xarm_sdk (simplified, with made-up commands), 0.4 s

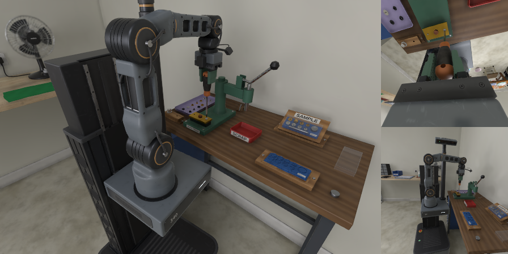R 64 334 1079, 0 0 -100, 98 -19 0, 31. Base. Camera 467 -342 1345, -50 69 -53, 81 58 -1
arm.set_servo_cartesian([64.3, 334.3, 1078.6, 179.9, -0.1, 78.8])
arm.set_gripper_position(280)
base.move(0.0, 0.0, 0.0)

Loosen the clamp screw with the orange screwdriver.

arm.set_servo_cartesian([65.2, 334.2, 1078.6, 180.1, 0.4, 25.1])
arm.set_gripper_position(9)
